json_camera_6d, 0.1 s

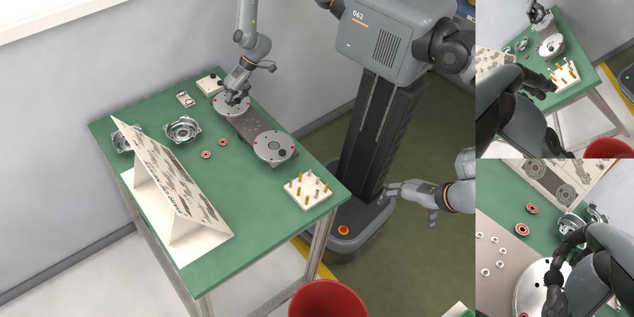R -4 -208 1487, 1 62 79, -83 45 -34, 10, tips 17 28 108, 25 62 110, 6 45 63, -14 43 56. L 428 125 1015, 3 62 78, 68 56 -47, 96, tips 17 13 122, 29 -106 123, 6 -107 125, -18 -107 121. Base. Camera 1124, -3 -62 -78
{"right": {"position": [-0.004, -0.208, 1.487], "rotation": [0.557, 0.648, -0.519, -0.830, 0.445, -0.335], "gripper": 0.010, "thumb": [0.017, 0.028, 0.108], "index": [0.025, 0.062, 0.110], "middle": [0.006, 0.045, 0.063], "ring": [-0.014, 0.043, 0.056]}, "left": {"position": [0.428, 0.125, 1.015], "rotation": [0.734, -0.542, 0.408, 0.678, 0.564, -0.471], "gripper": 0.096, "thumb": [0.017, 0.013, 0.122], "index": [0.029, -0.106, 0.123], "middle": [0.006, -0.107, 0.125], "ring": [-0.018, -0.107, 0.121]}, "base": [0.000, 0.000, 0.000]}

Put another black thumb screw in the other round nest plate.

{"right": {"position": [-0.002, -0.201, 1.492], "rotation": [0.576, 0.638, -0.512, -0.818, 0.460, -0.347], "gripper": 0.000, "thumb": [0.018, 0.033, 0.106], "index": [0.024, 0.054, 0.105], "middle": [0.006, 0.044, 0.064], "ring": [-0.013, 0.042, 0.057]}, "left": {"position": [0.428, 0.125, 1.015], "rotation": [0.734, -0.543, 0.408, 0.678, 0.564, -0.471], "gripper": 0.096, "thumb": [0.017, 0.013, 0.122], "index": [0.029, -0.106, 0.123], "middle": [0.006, -0.107, 0.125], "ring": [-0.018, -0.107, 0.121]}, "base": [0.000, 0.000, 0.000]}
